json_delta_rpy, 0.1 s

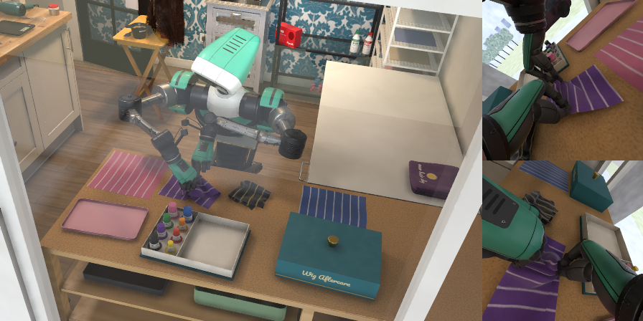R 585 5 858, -17 -8 -98, 27 95 -12, 0, tips 15 41 126, 25 47 125, 9 51 127, -10 43 56, -22 42 51. L 493 9 853, 7 0 -100, -100 -4 -7, 0, tips 15 -41 125, 24 -46 124, 9 -53 127, -10 -43 56, -22 -42 51. Base. Camera 1863 505 1993, -79 -19 -59, -28 96 7

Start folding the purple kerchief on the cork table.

{"right": {"position": {"x": -0.3, "y": 0.3, "z": 2.7}, "rotation": {"roll": 0.0, "pitch": 0.6, "yaw": -1.5}}, "left": {"position": {"x": -0.3, "y": -0.1, "z": 4.7}, "rotation": {"roll": 0.0, "pitch": -0.7, "yaw": 0.0}}}
